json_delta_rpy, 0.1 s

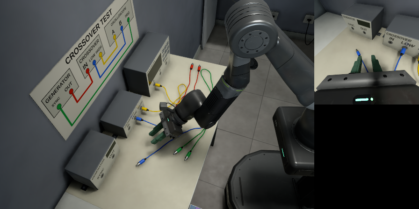R 651 22 89, 71 28 -65, 32 -95 -7, 28. Camera 522 497 938, 12 -59 -80, -99 -8 -9

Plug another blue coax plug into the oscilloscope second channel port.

{"arm": {"position": {"x": 7.8, "y": 12.7, "z": -7.2}, "rotation": {"roll": -0.3, "pitch": 0.0, "yaw": 3.7}}}
